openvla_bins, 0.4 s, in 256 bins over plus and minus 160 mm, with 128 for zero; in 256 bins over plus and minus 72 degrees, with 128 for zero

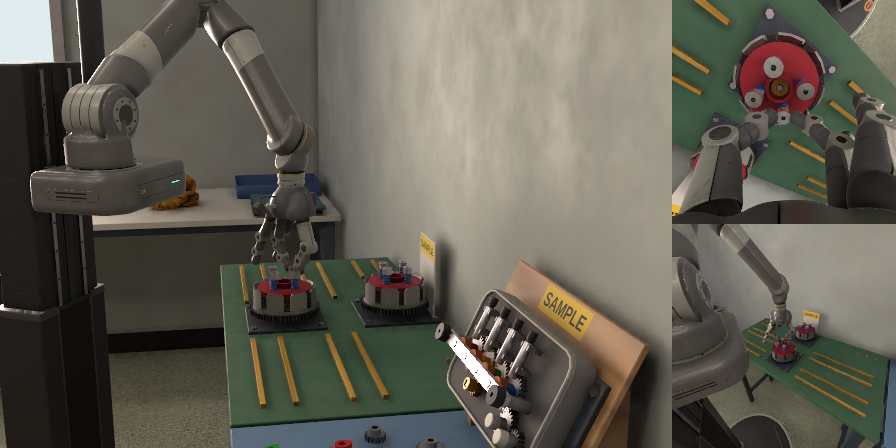R -96 86 1774, 1 98 22, -67 -16 73, 14, tips 0 -21 176, 30 98 176, 0 17 177, -30 98 176. Base. Camera 594, -1 -98 -22

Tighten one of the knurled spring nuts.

128 128 128 128 132 129 3 128 117 133 128 128 128 128 144 135 128 128 128 128 128 128
